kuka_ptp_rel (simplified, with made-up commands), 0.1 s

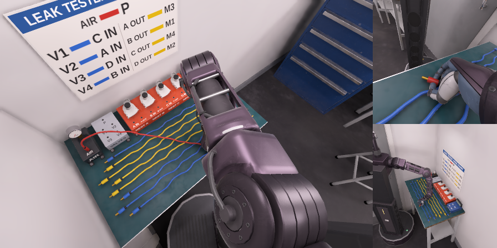R joints 26 76 -132 76 17 42 18, -17 -397 798, -41 7 -91, 37 93 -9, 1, tips 15 27 90, 16 46 90, 6 36 57, -8 34 52, -17 33 47. Torso joints 797. Base. Camera 168 -174 1525, -8 -44 -89, -99 10 4

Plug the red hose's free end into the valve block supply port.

GRIP(0.0)
